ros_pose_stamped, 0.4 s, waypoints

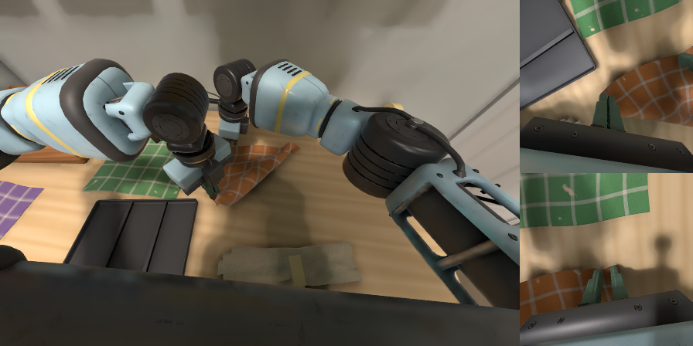R 574 136 23, -2 23 -97, 100 7 0, 17. L 405 131 67, -2 0 -100, 81 -58 -1, 2. Base. Head 5 55. Camera 208 6 429, 57 5 -82, 9 -100 0
right_pose: {position: {x: 0.5743, y: 0.1364, z: 0.0234}, orientation: {x: -0.676, y: -0.728, z: -0.080, w: 0.087}}
right_gripper: {position: 0.0167}
left_pose: {position: {x: 0.4047, y: 0.1309, z: 0.0675}, orientation: {x: -0.889, y: -0.458, z: 0.008, w: 0.001}}
left_gripper: {position: 0.0017}
base: {forward: 0.0000, left: 0.0000, turn_left: 0.000}
head: {pan: 0.087, tilt: 0.961}

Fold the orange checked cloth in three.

right_pose: {position: {x: 0.5702, y: 0.1331, z: 0.0271}, orientation: {x: -0.679, y: -0.731, z: -0.045, w: 0.049}}
right_gripper: {position: 0.0295}
left_pose: {position: {x: 0.4046, y: 0.1309, z: 0.0674}, orientation: {x: -0.889, y: -0.458, z: 0.008, w: 0.001}}
left_gripper: {position: 0.0000}
base: {forward: 0.0001, left: 0.0001, turn_left: 0.000}
